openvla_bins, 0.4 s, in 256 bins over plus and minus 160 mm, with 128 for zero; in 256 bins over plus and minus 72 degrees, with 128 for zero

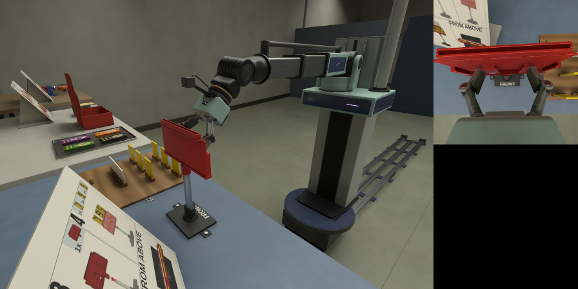R -71 5 539, -52 84 -13, -63 -28 72, 82. Camera 419, -3 -92 -39

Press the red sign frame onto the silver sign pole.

128 119 125 128 128 128 192
